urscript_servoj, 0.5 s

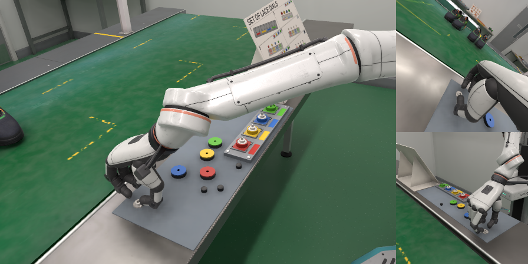R joints -45 43 62 -45 53 39, 676 526 12, 4 0 -100, 99 16 4, 11, tips 25 43 155, 25 90 157, 9 62 105, -14 57 94, -30 55 84. Torso joints 312. Camera 184 839 551, 57 -61 -55, -76 -65 -6
servoj([-0.7894, 0.7560, 1.0857, -0.7941, 0.9276, 0.6722])
rq_move(234)
set_thumb([0.025, 0.043, 0.155])
set_index([0.025, 0.090, 0.157])
set_middle([0.009, 0.062, 0.105])
set_ring([-0.014, 0.057, 0.094])
set_little([-0.030, 0.055, 0.084])
set_torso([0.312])

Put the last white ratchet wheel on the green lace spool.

servoj([-0.7888, 0.7619, 1.0951, -0.7969, 0.9108, 0.6880])
rq_move(255)
set_thumb([0.025, 0.050, 0.155])
set_index([0.026, 0.079, 0.157])
set_middle([0.009, 0.062, 0.106])
set_ring([-0.014, 0.057, 0.093])
